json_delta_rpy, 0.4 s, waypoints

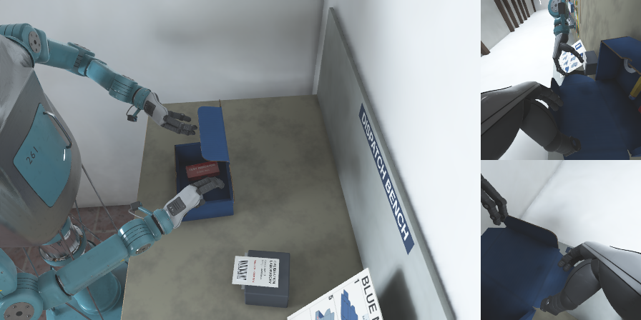R 526 -41 167, 58 59 -57, 60 18 78, 67, tips 15 5 125, 21 86 125, 4 87 125. L 461 176 209, 87 7 -48, -26 90 -34, 69, tips 15 -5 124, 21 -89 125, 5 -89 125. Base. Camera 634 -677 1046, -2 65 -76, 100 -1 -3

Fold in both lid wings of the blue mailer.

{"right": {"position": {"x": 8.1, "y": -25.0, "z": 21.7}, "rotation": {"roll": -10.5, "pitch": -5.7, "yaw": -2.1}, "grip": 0.72, "thumb": {"thumb_x": 0.0, "thumb_y": 0.0, "thumb_z": -1.0}, "index": {"index_x": 0.0, "index_y": 2.2, "index_z": -0.1}, "middle": {"middle_x": 0.0, "middle_y": 2.0, "middle_z": 0.0}}, "left": {"position": {"x": 15.7, "y": 58.4, "z": -3.3}, "rotation": {"roll": -22.4, "pitch": 6.9, "yaw": 6.6}, "thumb": {"thumb_x": 0.3, "thumb_y": -0.1, "thumb_z": 0.0}, "index": {"index_x": 0.1, "index_y": 0.2, "index_z": 0.0}, "middle": {"middle_x": -0.8, "middle_y": 0.5, "middle_z": 0.0}}, "base": {"forward": 0.1, "left": 0.2, "turn_left": 0.0}}
